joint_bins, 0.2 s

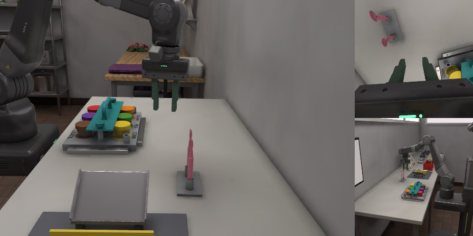R joints 18 37 68 0 75 84, 569 -233 1042, 0 0 -100, -98 20 0, 36. Torso joints 453. Base. Camera 558 -970 1268, 6 94 -33, 100 -5 4

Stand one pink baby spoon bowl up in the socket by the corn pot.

140 145 97 129 144 105 84 128 128 128 128
